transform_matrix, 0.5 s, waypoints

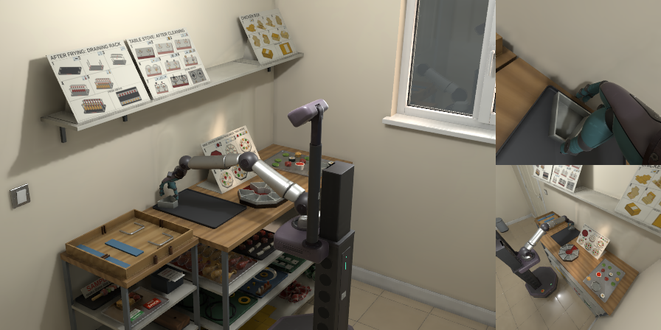R 825 121 64, 0 0 -100, 100 2 0, 88, tips 15 -5 125, 24 98 126, 6 98 125, -10 40 66, -21 39 60. Base. Camera -1193 2254 1406, 54 -76 -37, -82 -58 0
matrix: -0.020 1.000 0.001 0.825 1.000 0.020 0.001 0.121 0.001 0.001 -1.000 0.064; gripper: 0.088; thumb: 0.015 -0.005 0.125; index: 0.024 0.098 0.126; middle: 0.006 0.098 0.125; ring: -0.010 0.040 0.066; little: -0.021 0.039 0.060
base: 0.000 0.000 0.000

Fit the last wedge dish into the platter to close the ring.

matrix: -0.020 1.000 0.000 0.824 1.000 0.020 0.001 0.119 0.001 0.000 -1.000 0.040; index: 0.024 0.097 0.126; middle: 0.006 0.099 0.125
